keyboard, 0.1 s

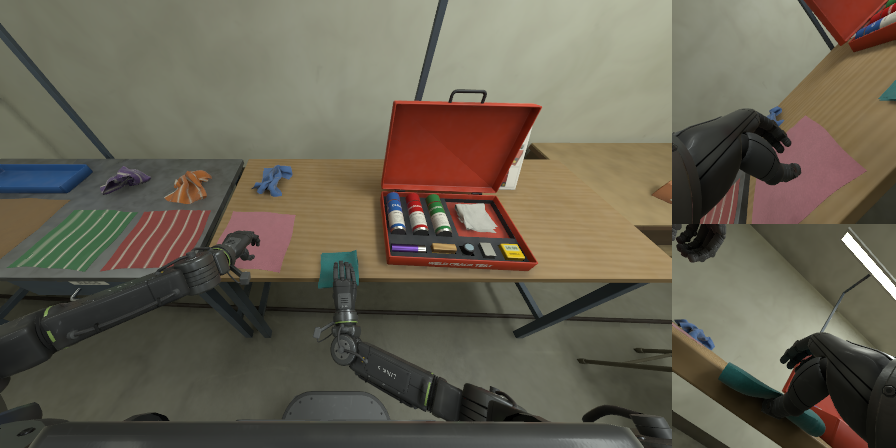R 6 605 330, -5 42 91, -2 -91 42, 52, tips 13 7 105, 18 71 105, 3 72 105, -11 72 102, -23 73 92. L -236 534 367, 6 94 34, -16 34 -93, 24, tips 13 -21 105, 18 -58 105, 3 -57 105, -10 -58 102, -23 -60 92. Base. Head 0 49. Camera 636, 0 75 66, 100 0 0

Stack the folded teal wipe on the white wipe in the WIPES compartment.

R> f1 s1 x9 thumb 0 1 0 index 0 -1 0 middle 0 -1 0 ring 0 -1 0 little 0 -2 0
